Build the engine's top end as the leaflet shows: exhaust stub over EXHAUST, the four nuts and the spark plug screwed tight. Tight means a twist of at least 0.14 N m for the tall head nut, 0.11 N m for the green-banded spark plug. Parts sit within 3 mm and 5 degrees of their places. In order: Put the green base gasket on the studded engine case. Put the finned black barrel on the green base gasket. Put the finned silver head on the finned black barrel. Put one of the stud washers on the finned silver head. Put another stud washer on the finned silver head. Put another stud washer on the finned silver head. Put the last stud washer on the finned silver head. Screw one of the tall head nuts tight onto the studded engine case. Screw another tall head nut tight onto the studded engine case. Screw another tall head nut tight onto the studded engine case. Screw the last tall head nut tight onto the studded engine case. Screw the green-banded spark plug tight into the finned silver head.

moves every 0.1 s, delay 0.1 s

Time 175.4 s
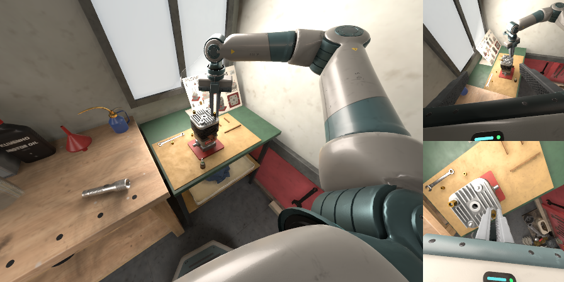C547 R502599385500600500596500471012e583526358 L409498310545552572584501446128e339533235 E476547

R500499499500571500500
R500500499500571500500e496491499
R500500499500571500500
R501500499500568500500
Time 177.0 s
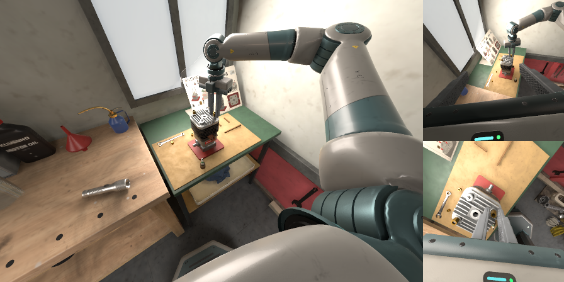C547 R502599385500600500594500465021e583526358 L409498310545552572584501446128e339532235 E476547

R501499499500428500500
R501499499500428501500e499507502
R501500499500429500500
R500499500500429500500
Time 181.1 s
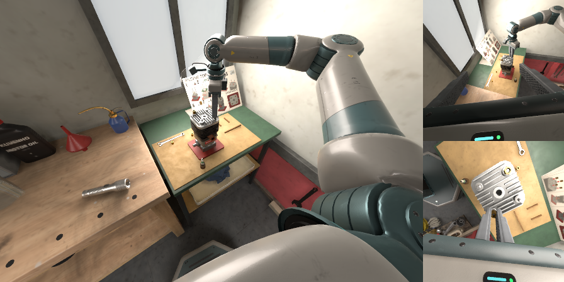C547 R502599385500600500525500597012e584531359 L409498310545552572584501446128e339532235 E476547

R501500499500572500500
R501500499500572500500
R501500499500571500500
R501500499500571500500e495493500
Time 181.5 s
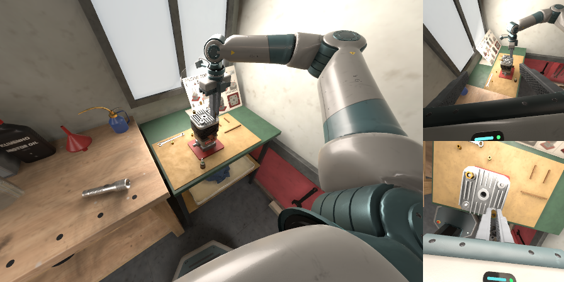C547 R502599385500600500587500549012e584529358 L409498310545552572584501446128e339533235 E476547

R500500499500571500500
R500500499500572500500
R500500499500572500500
R500500499500571500500e496492499
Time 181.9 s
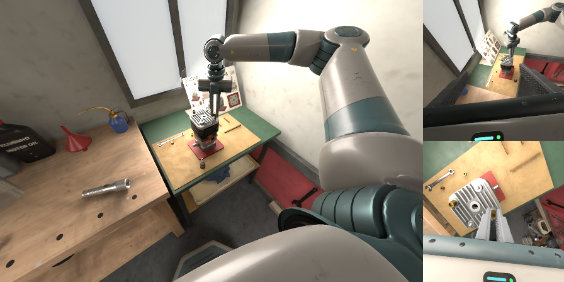C547 R502599385500600500596500471012e583527358 L409498310545552572584501446128e339533235 E476547

R500500499500571500500
R500500499500571500500
R500500499500572500500
R500500499500568500500e497492499
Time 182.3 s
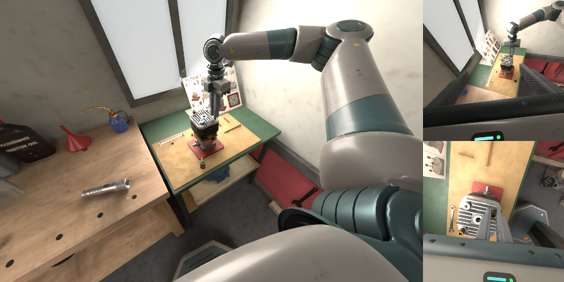C547 R502599385500600500546500411012e582524357 L409498310545552572584501446128e339532235 E476547

R500500499500549500500
R500500499500528500514
R500500499500511500509
R501499500500500501500
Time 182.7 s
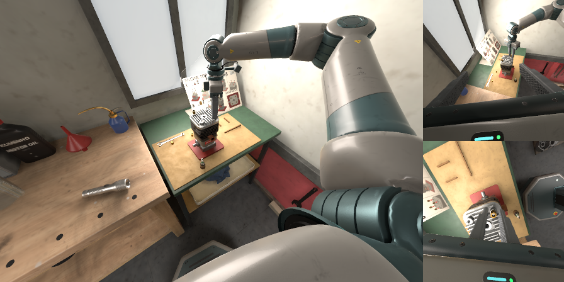C547 R502599385500600500504500400026e582522357 L409498310545552572584501446128e339533235 E476547

R501498500500479501500
R501498499500459500500
R501499499500443500500e499507502
R501500499500436500500
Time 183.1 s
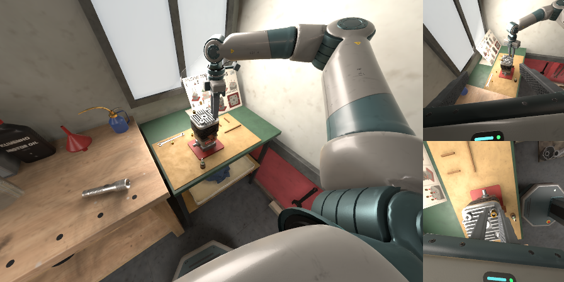C547 R502599385500600500539500408021e582524357 L409498310545552572584501446128e339533235 E476547

R501499499500433500500
R501499499500433500500
R501499499500433500500e499507502
R501499499500433500500
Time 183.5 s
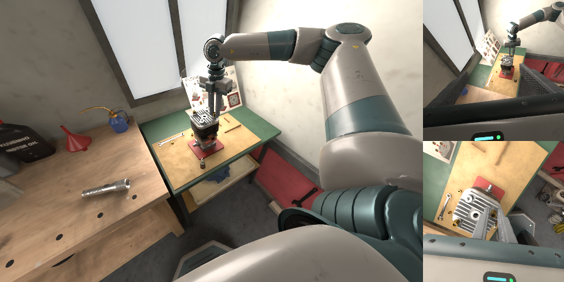C547 R502599385500600500591500459021e583526358 L409498310545552572584501446128e339532235 E476547

R500499499500432500500
R500499499500432500500
R501500499500432500500e499507502
R501500499500433501500
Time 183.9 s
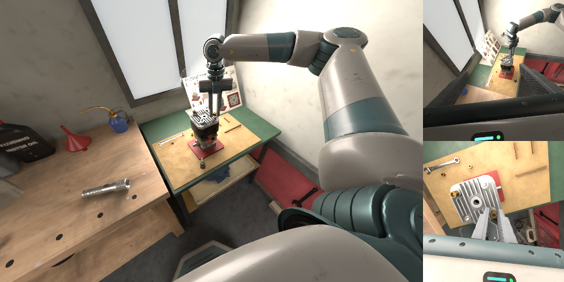C547 R502599385501600500594500534021e583528358 L409498310545552572584501446128e339532235 E476547

R501499499500433501500
R501499499500433500500
R501499499500432500500e498506502
R501499499500432500500
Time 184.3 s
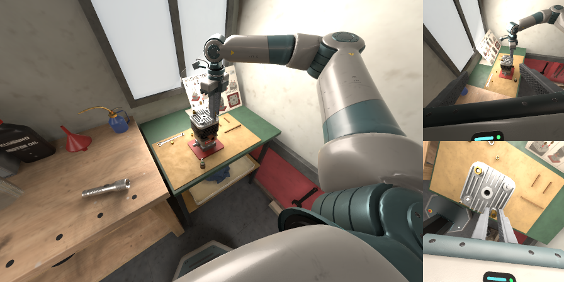C547 R502599385500600500545500589021e583531359 L409498310545552572584501446128e339532235 E476547

R500499500500432500500
R500499499500433500500
R501500499500433500500e497506502
R501499499500433500500
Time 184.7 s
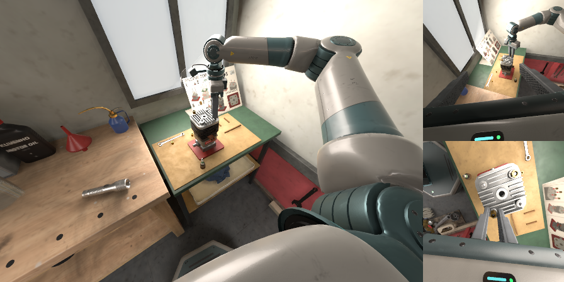C547 R502599385500600500471500596021e583533359 L409498310545552572584501446128e339533235 E476547

R501499499500432500500
R501499499500436500500
R501500499500453500500
hold
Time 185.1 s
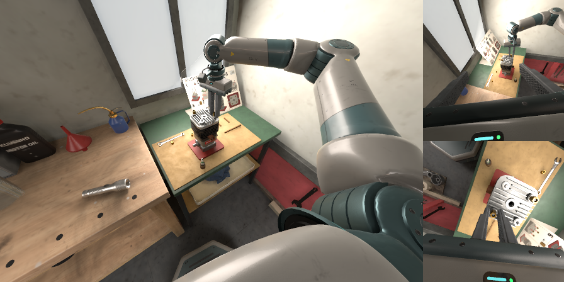C547 R502599385500600500416500554021e583534359 L409498310545552572584501446128e339533235 E476547

hold
hold
hold
hold
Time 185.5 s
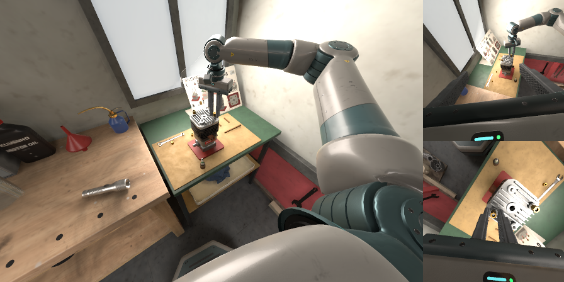C547 R502599385500600500412500547021e584535359 L409498310545552572584501446128e339532235 E476547

R500499499500500500485
R500499499500504500500e498497500
R501499499500522500500e498496500
R501499499500543500500
R501499499500559500500
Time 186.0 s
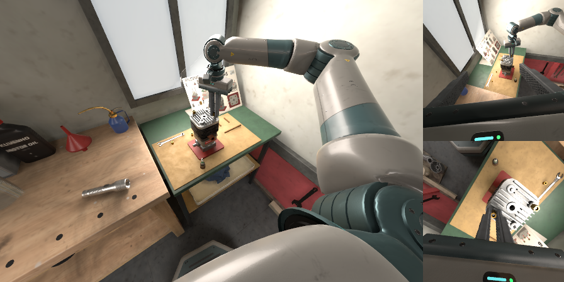C547 R502599385500600500418500557012e583534359 L409498310545552572584501446128e339532235 E476547

R501499499500566500500e497495500
R501499499500569500500
R501499499500570500500
R501499499500570500500e499493499
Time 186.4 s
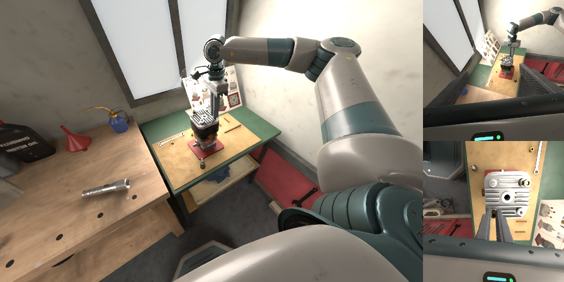C547 R502599385500600500477500597012e583532359 L409498310545552572584501446128e339532235 E476547

R501499499500568500500
R501499499500555500500
R501499499500541500500
R501499499500530500500
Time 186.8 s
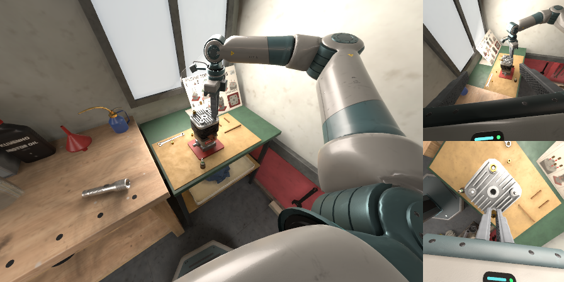C547 R502599385500600500546500589012e583530359 L409498310545552572584501446128e339532235 E476547

R501499499500526500500
R501499499500524500500
R501499499500523500500
R501499499500523500500
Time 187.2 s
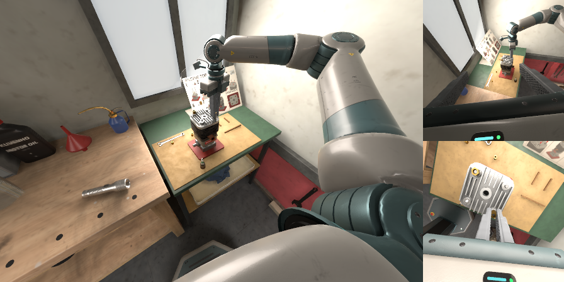C547 R502599385500600500570500571012e583530359 L409498310545552572584501446128e339532235 E476547

R501499499500523500500
R501499499500523500500e497495500
R501499499500523500500
R501499499500523500500
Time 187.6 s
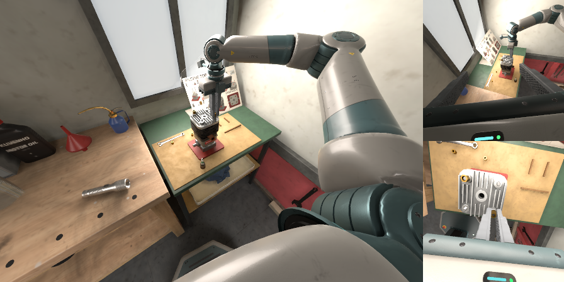C547 R502599385500600500586500550012e583529358 L409498310545552572584501446128e339532235 E476547

R501499499500523500500
R500499499500523500500
R500499499500523500500
R501499499500495500500
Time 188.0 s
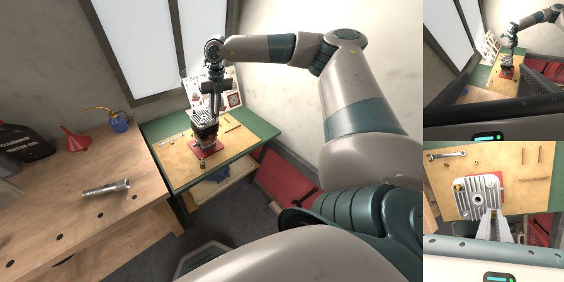C547 R502599385500600500597500526012e583528358 L409498310545552572584501446128e339533235 E476547

R501499499500488500500
hold
hold
hold
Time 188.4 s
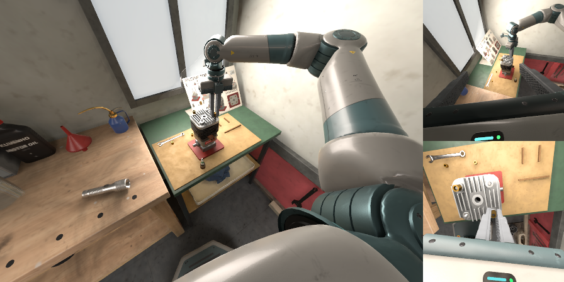C547 R502599385500600499595500532012e583529358 L409498310545552572584501446128e339533235 E476547

R501499499500500500514
R501499499500500500509
hold
hold
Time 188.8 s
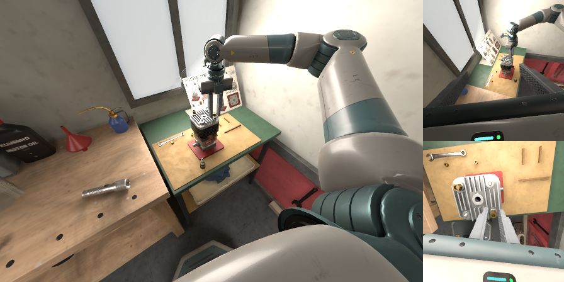C547 R502599385500600499594500533026e583529358 L409498310545552572584501446128e339533235 E476547

hold
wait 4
R501498499
hold
R501497499
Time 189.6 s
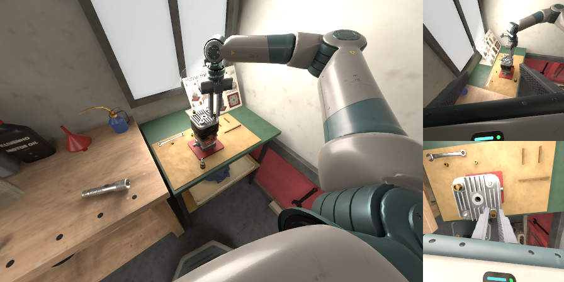C547 R502599385500600499594500533021e583529358 L409498310545552572584501446128e339533235 E476547

hold
hold
hold
R500499499500500500485
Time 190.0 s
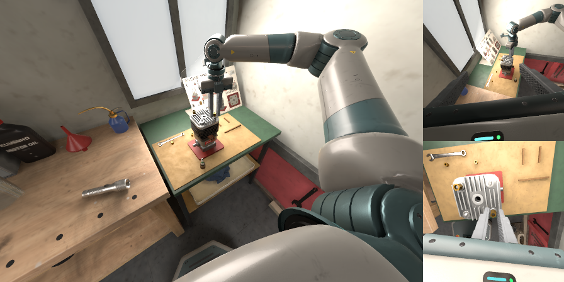C547 R502599385500600499594500533021e583529358 L409498310545552572584501446128e339533235 E476547

R500499499500503500500
R501500499500516500500
R501500499500530500500
R501500499500541500500e498493499
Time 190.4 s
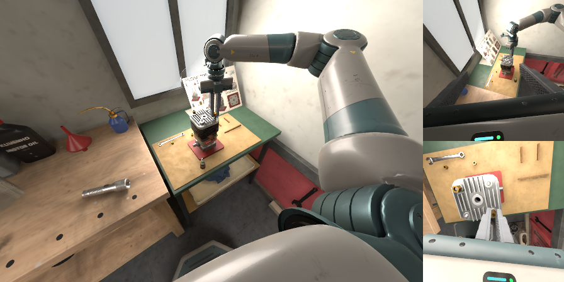C547 R502599385500600499598500519012e583528358 L409498310545552572584501446128e339533235 E476547

R501500499500546500500
R501500499500548500500
R501500499500548500500
R501500499500542500500
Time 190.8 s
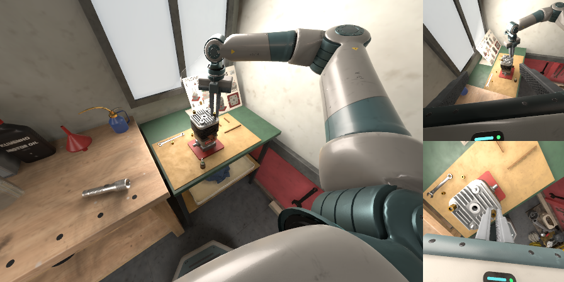C547 R502599385500600500594500467012e583526358 L409498310545552572584501446128e339533235 E476547

R501500499500535500500
R501500499500530500500
R501500499500527500500
R501500499500521500500
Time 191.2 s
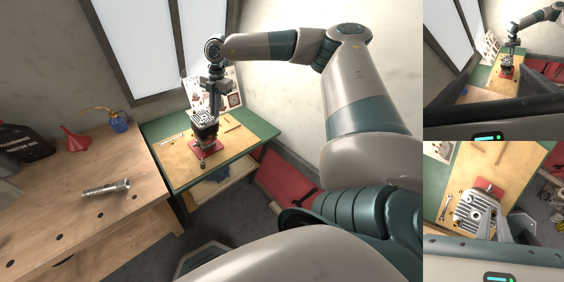C547 R502599385499600500576500435012e583525358 L409498310545552572584501446128e339533235 E476547

R501500499500516500500
R501500499500512500500
R501500499500510500500
R501500499500509500500
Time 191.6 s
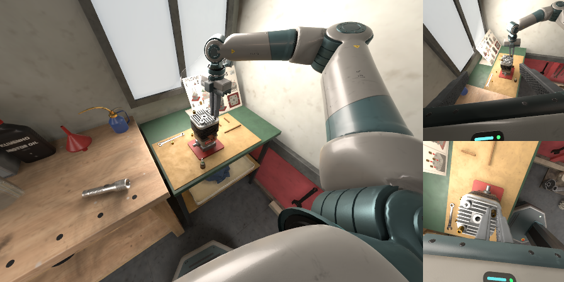C547 R502599385499600500565500424012e583525358 L409498310545552572584501446128e339533235 E476547

R501500499500509500500
R501500499500509500500
R501500500500509500500
R501500500500509500500
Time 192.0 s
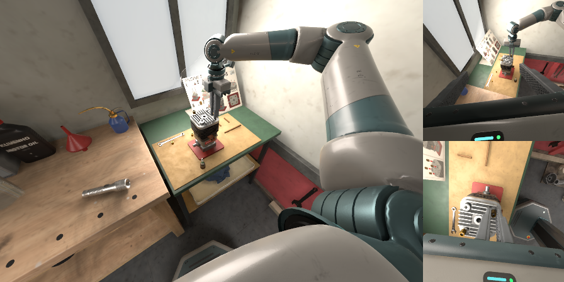C547 R502599385499600500557500418012e583525358 L409498310545552572584501446128e339533235 E476547

R501499499500498500500
hold
hold
hold
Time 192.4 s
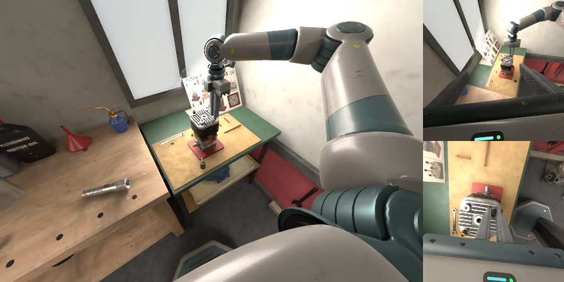C547 R502599385500600500557500418012e583525357 L409498310545552572584501446128e339533235 E476547

hold
R501499499500501500500
R501499499500502500500
hold
R501499499500502500500
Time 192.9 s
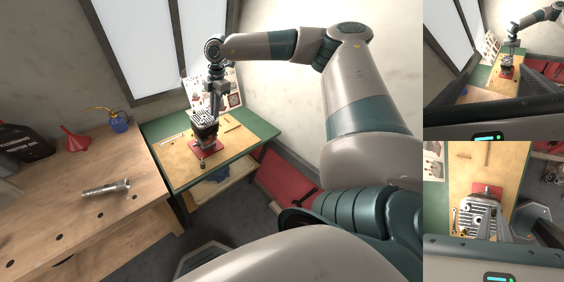C547 R502599385500600500557500418012e583525357 L409498310545552572584501446128e339533235 E476547

hold
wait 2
R501499499500511500500
R501499499500519500500
R501499499500518500500
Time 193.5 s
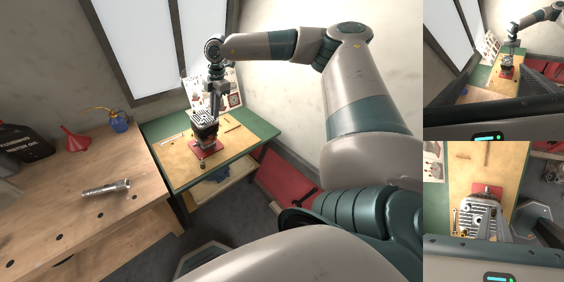C547 R502599385500600500552500415012e583525357 L409498310545552572584501446128e339533235 E476547

hold
hold
R501499499500503500500
hold
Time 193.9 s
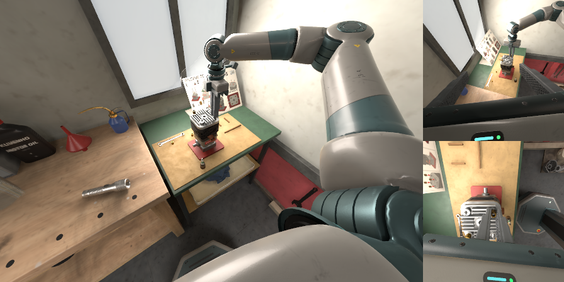C547 R502599385500600500542500409012e583524357 L409498310545552572584501446128e339533235 E476547

hold
hold
R501499499500501500514
R501499499500501500509
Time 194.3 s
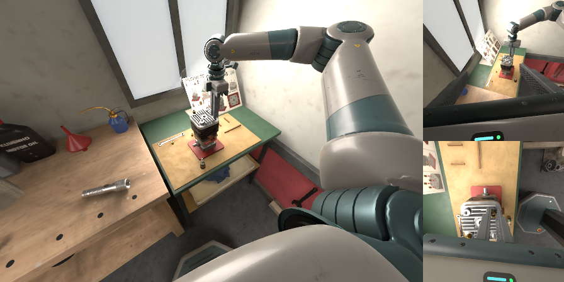C547 R502599385500600500541500409024e583525357 L409498310545552572584501446128e339533235 E476547

hold
hold
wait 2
Re497493499
Re494482497
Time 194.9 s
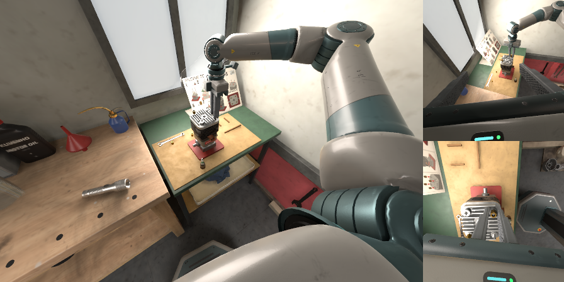C547 R502599385500600500540500408021e583524357 L409498310545552572584501446128e339533235 E476547

Re492472494
R500499499e489468493
Re487465491
Re485464490
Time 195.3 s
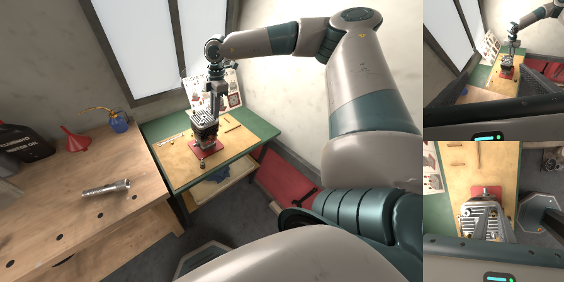C547 R502599385500600500540500408021e580514355 L409498310545552572584501446128e339533235 E476547

Re484466490
Re482466489
Re481467489
Re478467488
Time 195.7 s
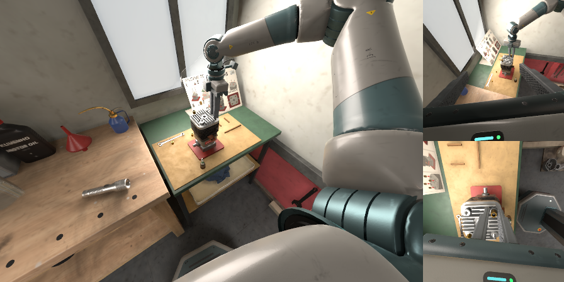C547 R502599385500600500540500408021e576503351 L409498310545552572584501446128e339533235 E476547

Re480472489
hold
hold
hold
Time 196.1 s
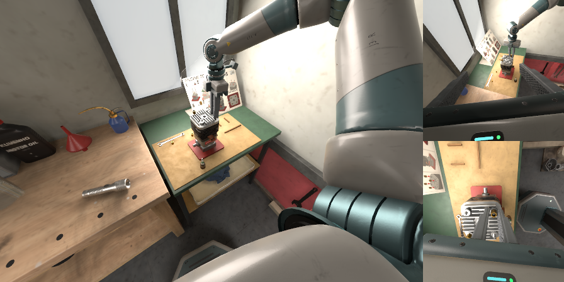C547 R502599385500600500540500408021e571496348 L409498310545552572584501447128e340533235 E476547

hold
hold
hold
R501486501500498500500e505505502
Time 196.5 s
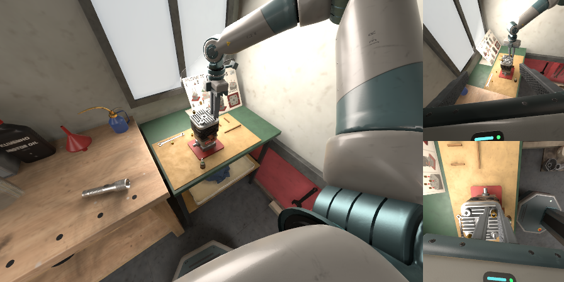C547 R502599385500600500540500408021e571495348 L409498310545552572584501446128e339533235 E476547

R499474506500495500500e510511504
R496468522500486500500e508525512
R492471538500475500500e499539521
R486479552500466500500e483544526
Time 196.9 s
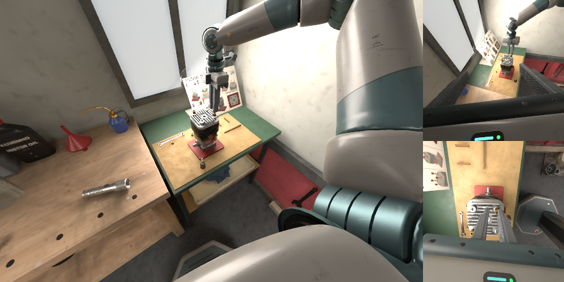C547 R500590391499600500552500414021e573501351 L409498310545552572584501446128e339533235 E476547

R479485558500461500500
R470490556500458500500
R461495550501457500500
R456505540501455500500
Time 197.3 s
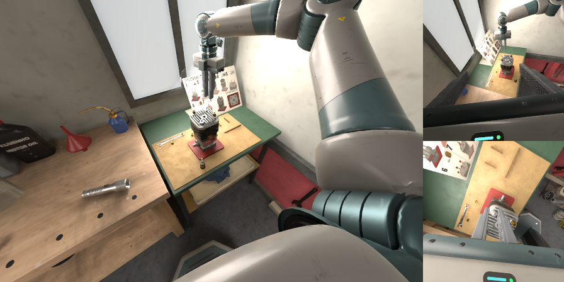C547 R492586409500600499584500446021e560512358 L409498310545553572585501447128e339533235 E476547

R455517530501454500500
R461533518501453500500
R468547508501453501500
R476557499501453501500
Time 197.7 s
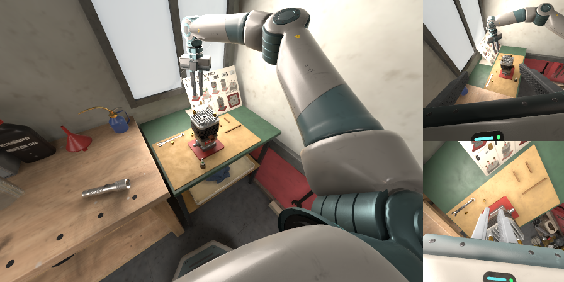C547 R479595417500600498600500494021e544522361 L409498310545552572585501447128e340533235 E476547

R481562493501454501500
R485564489501455501500
R487566487501457501500
R489566486501458501500e492536504
